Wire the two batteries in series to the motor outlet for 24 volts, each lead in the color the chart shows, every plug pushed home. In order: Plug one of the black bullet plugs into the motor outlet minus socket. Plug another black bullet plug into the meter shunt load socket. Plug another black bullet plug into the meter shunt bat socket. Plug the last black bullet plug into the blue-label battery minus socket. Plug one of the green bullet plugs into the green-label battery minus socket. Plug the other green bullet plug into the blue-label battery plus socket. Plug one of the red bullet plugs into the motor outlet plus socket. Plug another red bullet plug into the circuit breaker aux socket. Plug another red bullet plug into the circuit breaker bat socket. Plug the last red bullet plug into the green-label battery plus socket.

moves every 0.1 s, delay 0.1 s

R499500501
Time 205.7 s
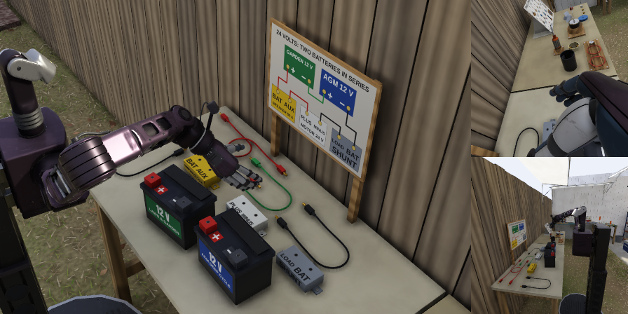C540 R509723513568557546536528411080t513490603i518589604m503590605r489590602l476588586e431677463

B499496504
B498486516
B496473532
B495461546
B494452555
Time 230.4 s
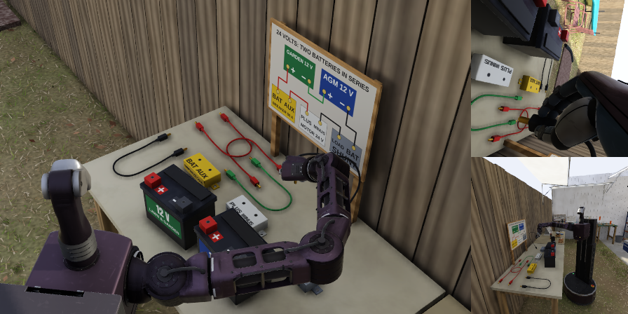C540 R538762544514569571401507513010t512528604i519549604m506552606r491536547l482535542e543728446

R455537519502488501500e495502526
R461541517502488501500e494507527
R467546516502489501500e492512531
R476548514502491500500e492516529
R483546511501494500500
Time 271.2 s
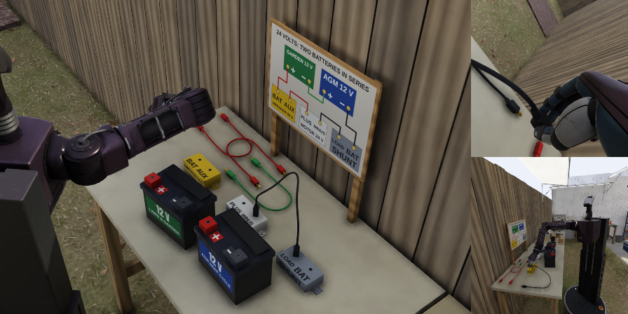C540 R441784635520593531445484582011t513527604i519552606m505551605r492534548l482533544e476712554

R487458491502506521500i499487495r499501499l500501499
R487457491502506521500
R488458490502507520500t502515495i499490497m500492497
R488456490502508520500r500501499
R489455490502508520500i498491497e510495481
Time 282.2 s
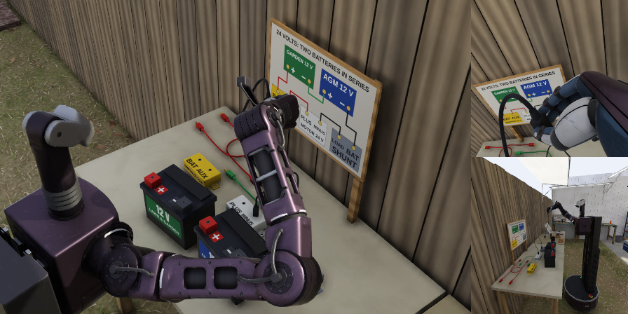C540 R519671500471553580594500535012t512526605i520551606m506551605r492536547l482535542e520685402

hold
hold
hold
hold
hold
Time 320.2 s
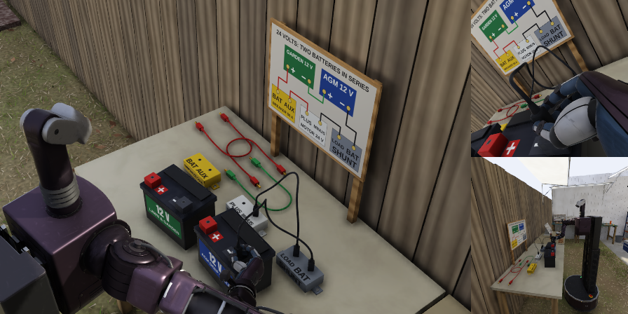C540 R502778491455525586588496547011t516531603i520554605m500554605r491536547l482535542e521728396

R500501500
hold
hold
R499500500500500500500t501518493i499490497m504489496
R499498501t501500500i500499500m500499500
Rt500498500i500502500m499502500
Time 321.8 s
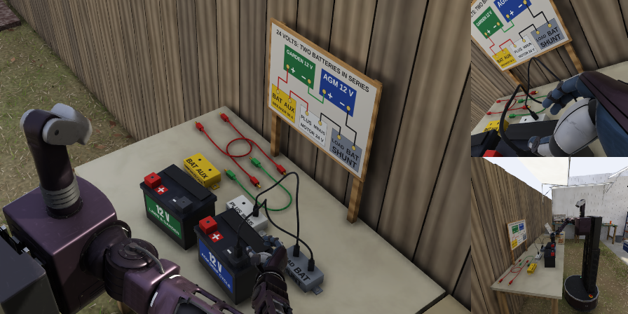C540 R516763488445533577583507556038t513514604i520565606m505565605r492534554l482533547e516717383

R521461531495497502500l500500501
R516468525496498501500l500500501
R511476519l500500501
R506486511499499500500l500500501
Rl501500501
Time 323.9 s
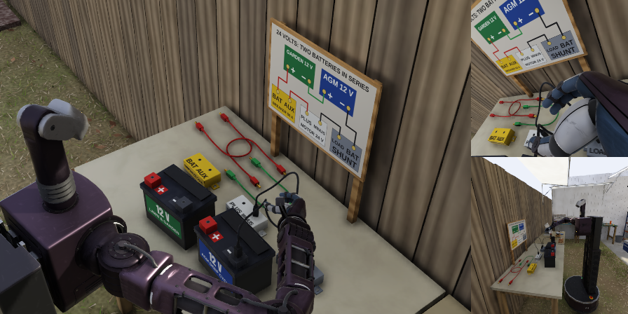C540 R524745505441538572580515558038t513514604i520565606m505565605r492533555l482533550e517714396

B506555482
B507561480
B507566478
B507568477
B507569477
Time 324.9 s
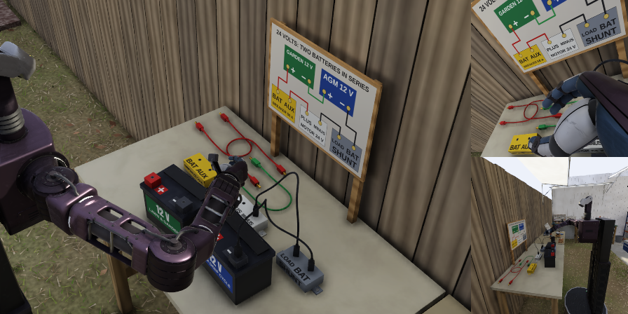C540 R492745540453538579588515546038t513514604i520565606m505565605r492533555l482533550e470714431

B503536488
B502525492
B502513496
hold
hold
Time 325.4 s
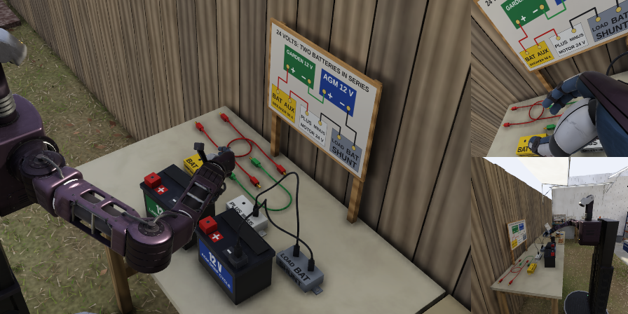C540 R486745549455538581589515543038t513514604i520565606m505565605r492533555l482533550e459714442

hold
hold
hold
hold
hold
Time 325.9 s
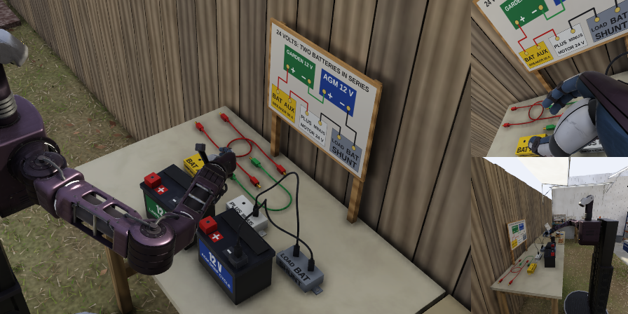C540 R486745548455538581589515543038t513514604i520565606m505565605r492533555l482533550e459714442

hold
R499502501
R498508501e500508500
R498516501e500517500
R498525501e500525499
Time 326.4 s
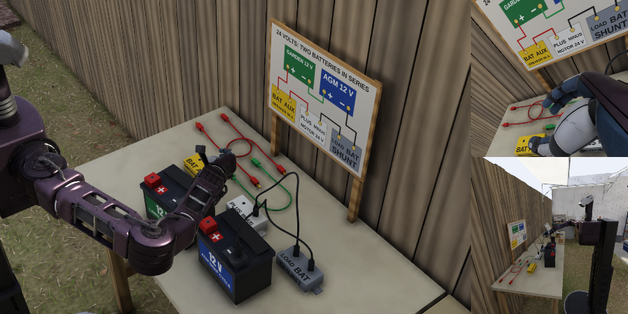C540 R486747548455538581589515543038t513514604i520565606m505565605r492533555l482533550e459714442

R499530501e500528500
R499530501e500528500
R499527501e500527500
R498523501e499526499
R498518501e499524499
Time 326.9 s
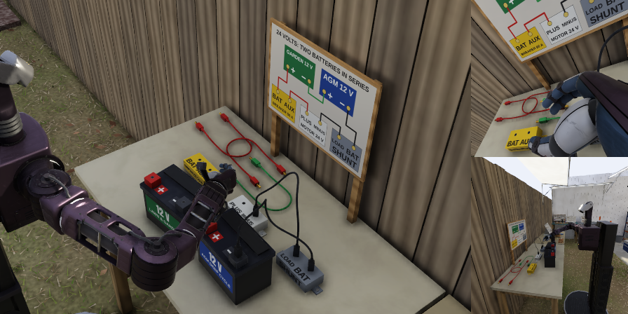C540 R486761548455538581589515543038t513514604i520565606m505565605r492533555l482533550e459727442

R499510501
R499503501
hold
hold
hold
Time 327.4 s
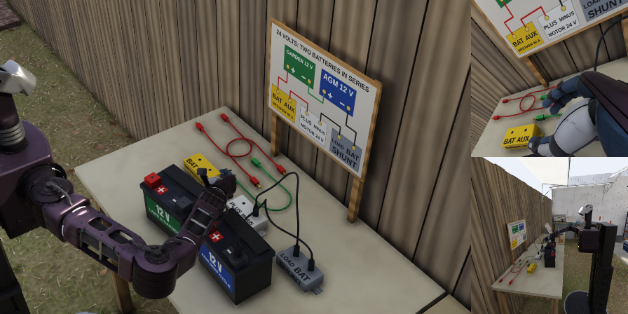C540 R486765548455538581589515543038t513514604i520565606m505565605r492533555l482533550e459733442

hold
R504505523494497503500
R509511544489495506500
R514519559485494507500
R515524558484495505500
R513528554484496501500e523498568
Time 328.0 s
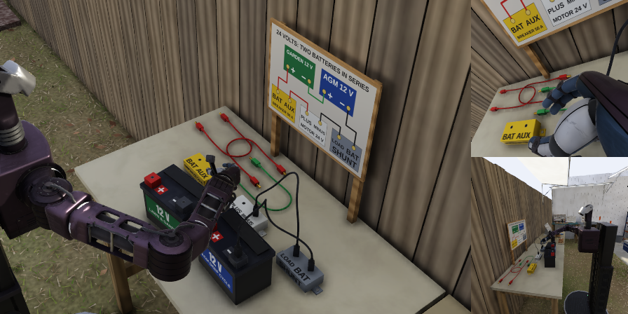C540 R489769561448544573586525545038t513514604i520565606m505565605r492533555l482533550e468733456

R512531551485496497500e516499567
R511532548485496492500
R510534545486496488500
R509532540487497485500
R507531536489496483500
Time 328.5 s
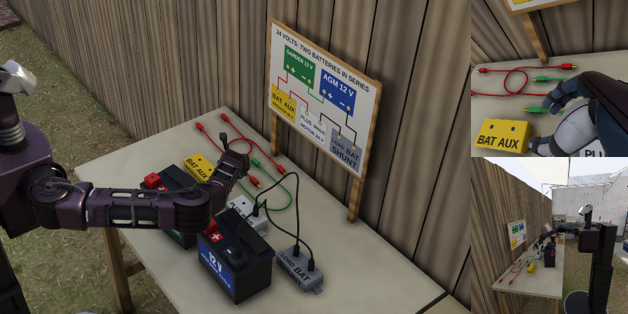C540 R495784584446563556584532545038t513514604i520565606m505565605r492533555l482533550e475733488

R506528531490495481500
R505528528491495481500
R504527525491495480500
R503528523492494480500e488506539
R502528520492493480500e487508537
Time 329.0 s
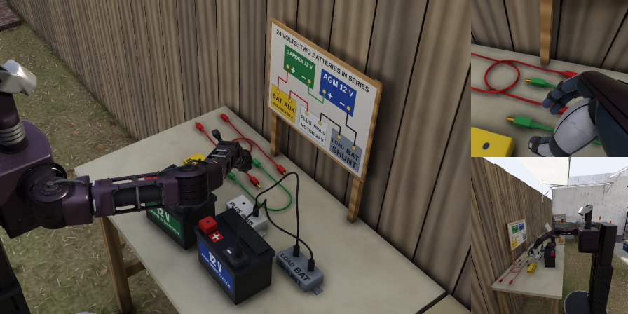C540 R499799599463584540586515548038t513514604i520565606m505565605r492533555l482533550e472736510

R501527517493493482500e486510530
R500518510496495488500e491508520
R499508504498498494500e496505508
Re499500501
hold
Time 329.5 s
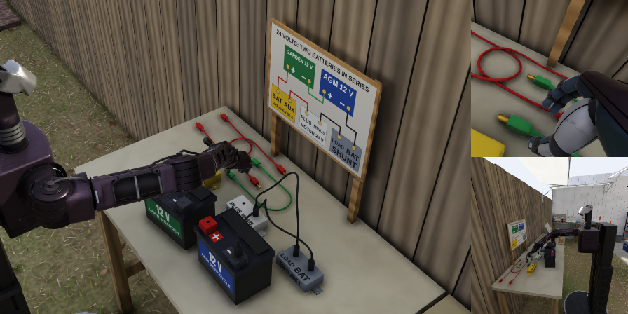C540 R500809605481594529583500555038t513514604i520565606m505565605r492533555l482533550e468739522

hold
hold
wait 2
R500499499
hold
hold
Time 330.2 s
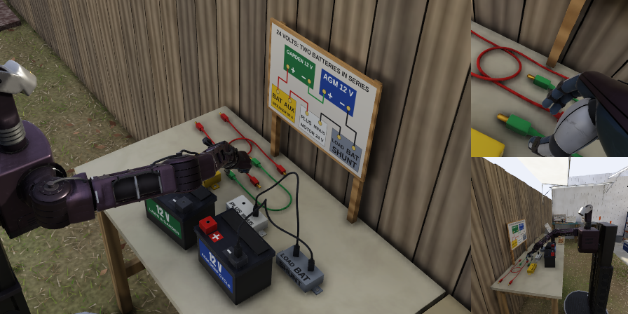C540 R500809605481594529584500555038t513514604i520565606m505565605r492533555l482533550e468739522

hold
R498504503500499501500t500504500i500495500m500496500
R497510506499498503500t500509499i500495499m500496499r500500499l500500499
R495516511498497505500t500504500i500496500m500496500r500501500l501500500
R494519512498496506500t501512498i500494499m500494499r500500499l500500499
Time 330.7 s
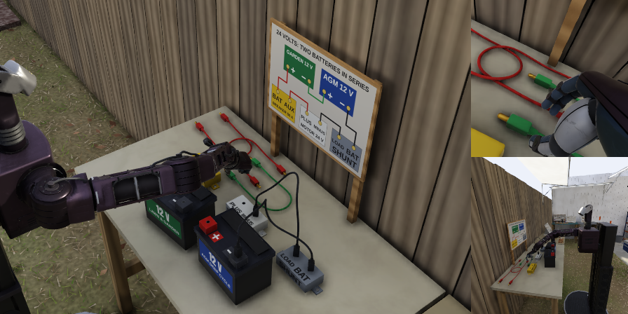C540 R500811606479594528583502556032t513517604i520561605m505562605r492533555l482533550e467741523

R493519511499496505500t500498500i500501500m500501500r500500501l500500501
R494517509i500501500m500501500
R495511506500499501500t499494501m500502501
R496508504
R497504502
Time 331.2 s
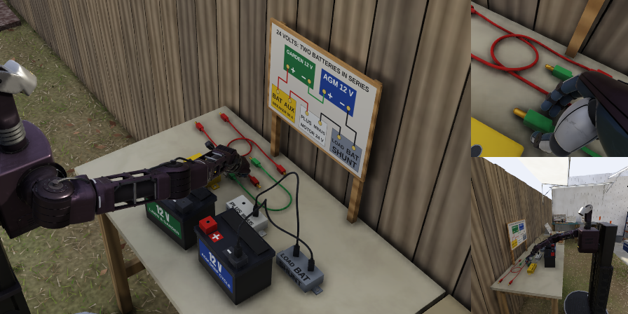C540 R498819610471592525580509560029t513519604i520560605m505561605r492534556l482533550e460753531

hold
hold
hold
R498500501t500505500i500495500m500496500
R498499501
Rt500505500m500496500
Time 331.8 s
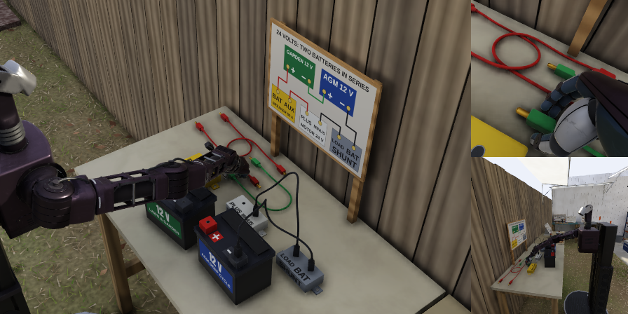C540 R498820611471592525580508560028t513519604i520560605m505559605r492534556l482533551e459754532

Rt500504500i500495500m500496500
Rt500504500i500495500m500496500
Ri500495500m500496500
Rt500504500i500495500m500496500
Rt500499500i500500499m500498500
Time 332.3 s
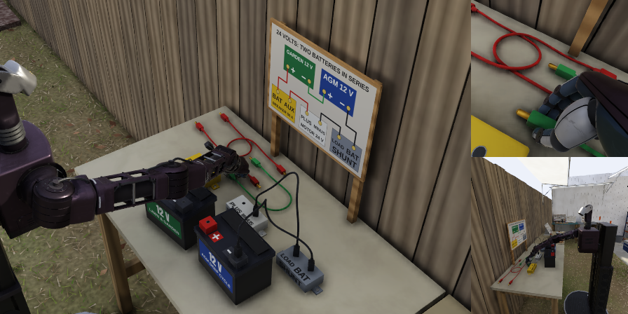C540 R497820611471592525580509560015t513525605i520552606m505553605r492534556l482533551e459754532

Rt501508498i499496499m500497499r500500499l500500499
R499496500t502517494i499493497m500494497r500500497l501500498
R500482499500499498500t502524491i498489496m500491495
R502466497500498496500t502521492l501500498
R505450493499496493500t502521492i498488496m499490495r500500498l501500498e522454480
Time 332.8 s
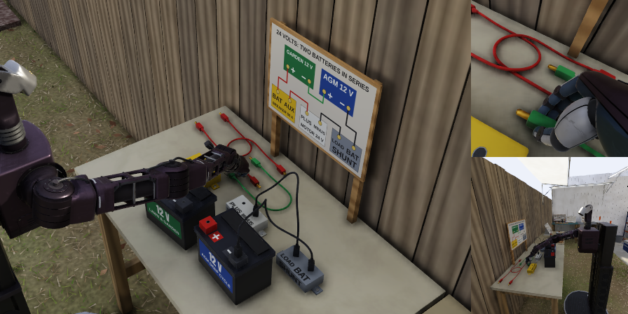C540 R497819611471592525580509560012t513526604i520551605m505552605r492534554l482533549e460752531

R507442491499494490500m499490496r500500498
R509438489499492487500r500500498l500500498
R509437489499491485500r500500498l500500498
R510437488498490485500e508457480
R510437489498489484500r500500498l500500498e504458482
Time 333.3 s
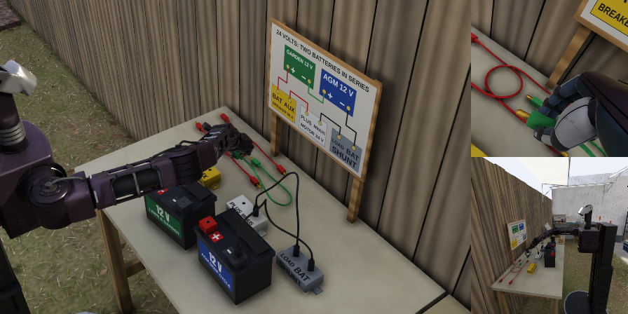C540 R502792607486597522574495568012t513527604i520551605m506551605r492533551l482533546e469730521

R509438490498489484500
R507438490499488483500
R507437491499488483500m499490495r500501498l500501499
R505437492499488484500
R503437495499489484500e495472487
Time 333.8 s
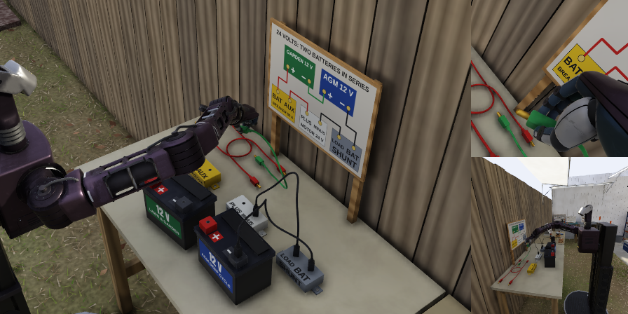C540 R508762601509598519556479580012t513527604i520551605m506551605r492533549l482533544e470712511

R501437497499489484500e493473488
R497437500500489485500e492475491
R493437502501490486500r499501499l500501499e492478494
R489438506502491487500e491479498
R484439510503492488500e489479502
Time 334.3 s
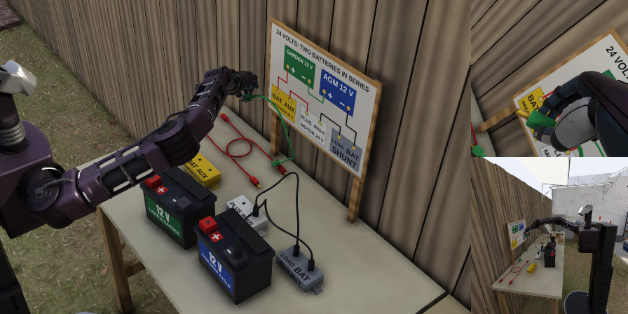C540 R509732600530593522534468588012t513527604i520551605m506551605r492534548l482534543e467700506

R477442515504493489500
R471445517505494490500
R466449520506495491500
R461454521507494492500
R456460522508494492500e483479507
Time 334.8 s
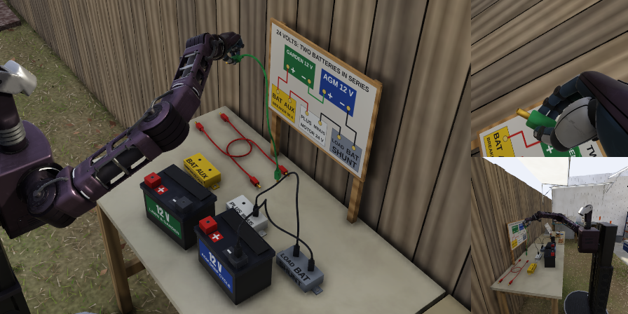C540 R499705607542585532517457589012t513527604i520551605m506551605r491535547l482535543e461690509

R451465522508493491500e481478506
R445472520507492490500e481479504
R442479518506491489500e483482502
R440487514506489488500e486484499
R438493510505486486500
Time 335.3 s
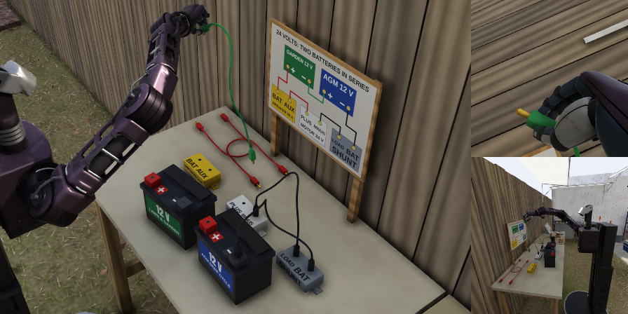C540 R476689618550573547500446584012t513527604i520551605m506551605r491535547l482535543e452681511

R440500505504485485500
R443504502503485485500
R447509499502485484500
R449512497501485484500
R450515495501484485500
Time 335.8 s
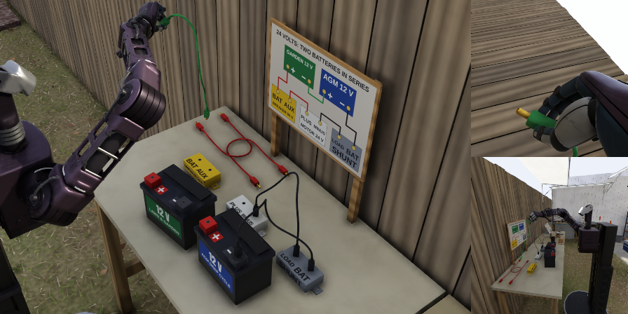C540 R449688621553557563467445577012t513527604i520551605m506551605r491535547l482535543e450678510

R452516493501484485500
R454519491500483485500e505505500
R456521489500483486500e504505501
R456523488500483487500
R456526486499482488500
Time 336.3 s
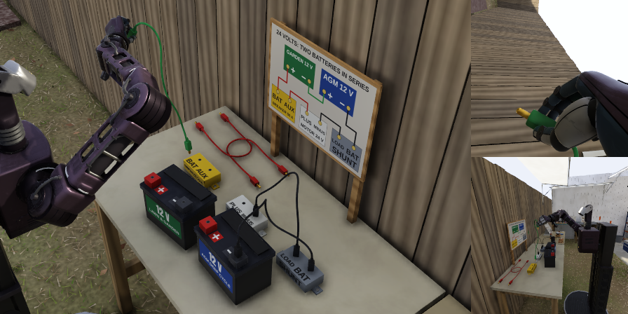C540 R428695618548545576439455565012t513526604i520551605m505551605r491535547l482535543e453681511

R458530483499481489500
R461532480499480491500
R467536476498479495500
R474540471497478498500
R486542464497478500500
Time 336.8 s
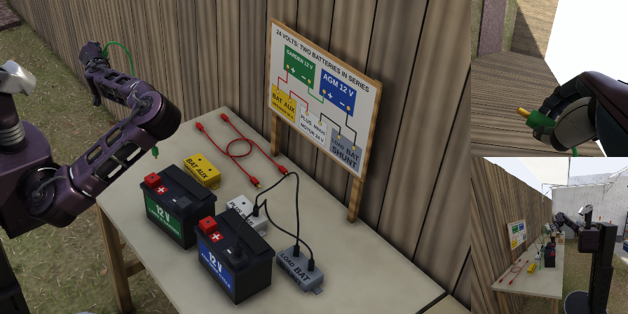C540 R407710609527538588413470540012t514526604i520551605m505551605r491535547l482535543e458688512

R498542458498480500500
R510539454499482498500
R519536452500484496500
R526531452501486493500
R531528452502488491500
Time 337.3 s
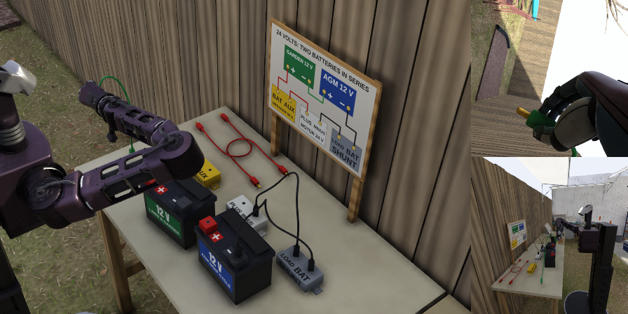C540 R405729590499540592404473511012t514526604i520551605m505551605r491535547l482535543e471707498

R534524453502490489500
R537522454503491488500
R539519454503492487500
R541518455503493486500t500521492i499489496m499491496r500501500
R543515456502494487500
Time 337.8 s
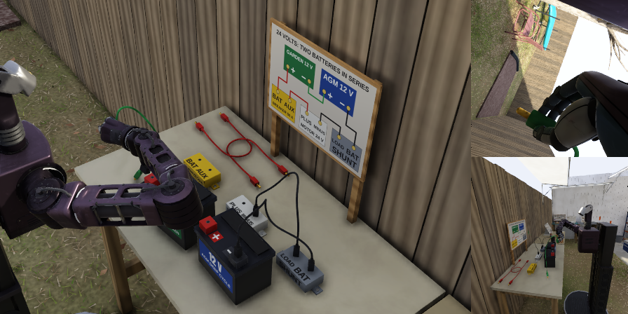C540 R421741566490536593401490493012t514526604i520551605m505551605r491535547l482535543e470713467

R545514458502496488500
R548511460501500490500
R550508463501504491500
R552505468500510496500
R551503475500514501500
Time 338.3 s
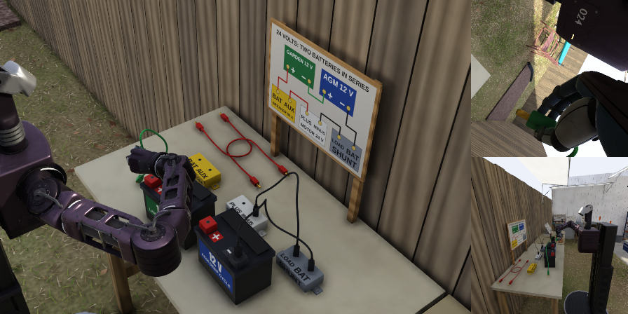C540 R443747546492534594401509489012t512527604i521550605m505551605r491536547l482535543e460721444

R545504484500517505500
R536506491500516506500
R524511497500513506500
R514515499500509505500
R506512501500505503500t503521492m500489495
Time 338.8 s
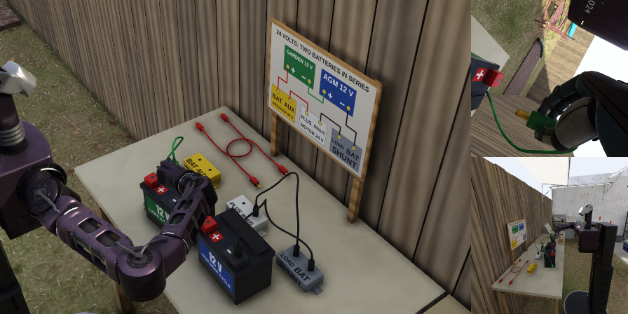C540 R462750538512533594401503511012t512527604i521550605m505552605r491536547l482535543e454727436

hold
hold
hold
hold
Rt504521492i497490496
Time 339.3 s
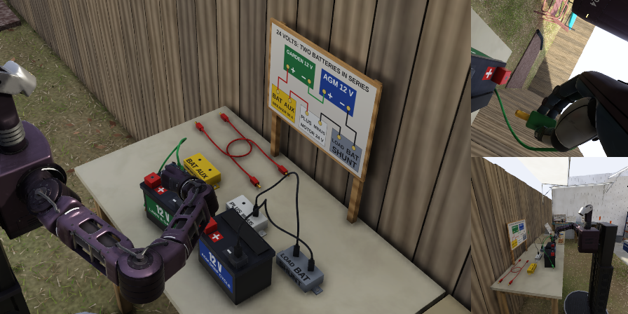C540 R464753538515534593401500516011t512527604i521550605m506552605r491536547l482535543e454728436

hold
R500499501
hold
hold
hold
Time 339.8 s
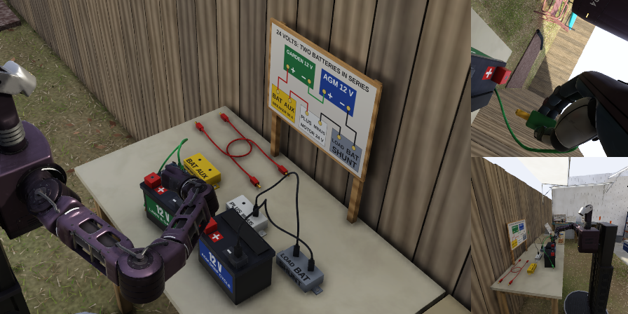C540 R464753538515534593401500516012t512527604i520550605m506551605r491536547l482535543e454728436

hold
R499500501
hold
Rt505521492m498489494
hold
hold
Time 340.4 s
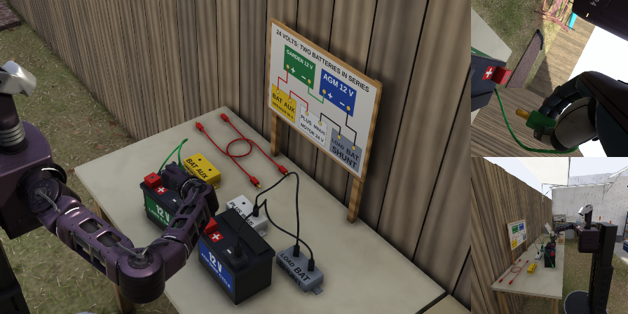C540 R464753538515534593401500516012t513526604i520551605m505551605r491536547l482535543e454728436

hold
Rt502521492m500491496
hold
hold
hold
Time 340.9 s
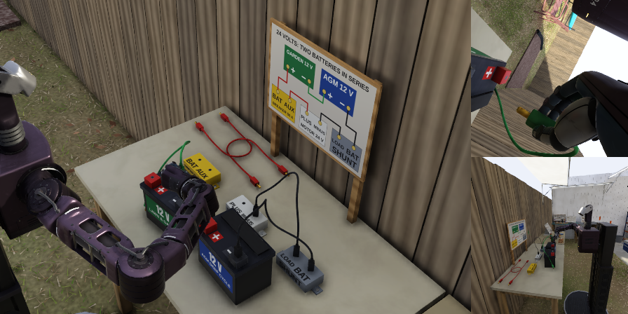C540 R464753538515534593401500516012t514526604i520551605m505550605r491536547l482535543e454728436

hold
hold
hold
Rt501521492
hold
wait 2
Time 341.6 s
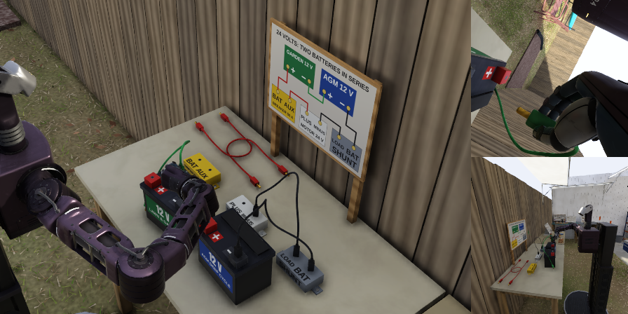C540 R464753538515534593401500516012t514526604i520551605m505551605r491536547l482535543e454728436

hold
hold
hold
hold
hold
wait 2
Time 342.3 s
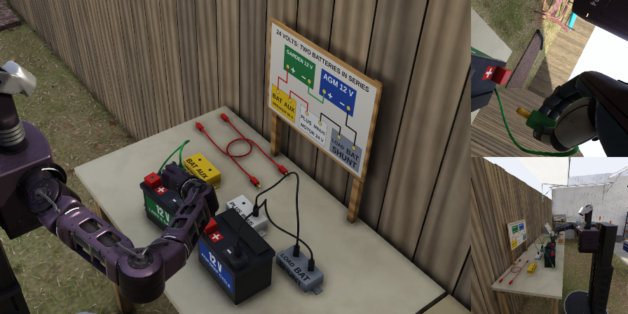C540 R464753538515534593401500516012t513526604i520551605m505551605r491536547l482535543e454728436

hold
hold
hold
Rt500521492
hold
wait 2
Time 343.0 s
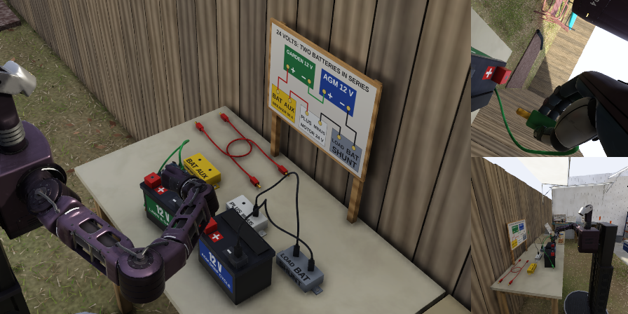C540 R464753538515534593401500516012t512526604i520551605m505551605r491536547l482535543e454728436

hold
hold
hold
hold
hold
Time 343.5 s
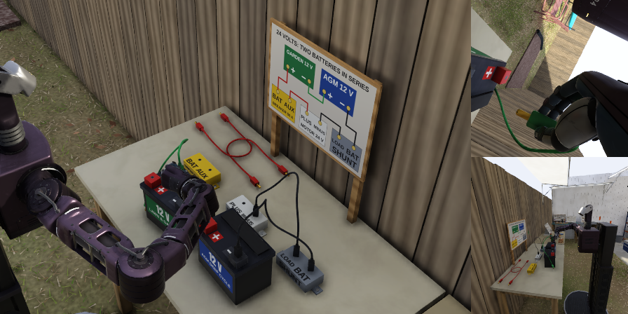C540 R464753538515534593401500516012t512527604i520550605m505551605r491536547l482535543e454728436

Rt503521492
hold
hold
hold
hold
hold
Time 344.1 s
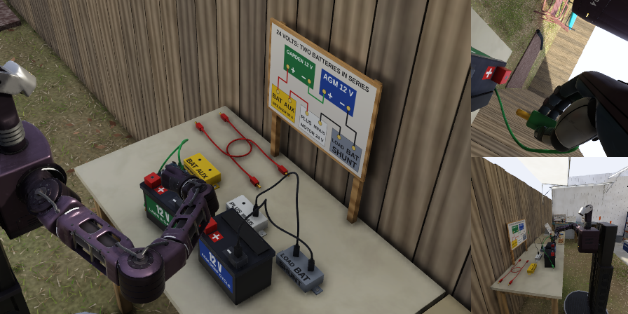C540 R464753538515534593401500516012t512527604i520550605m505551605r491536547l482535543e454728436

hold
hold
hold
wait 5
Rt504521492
hold
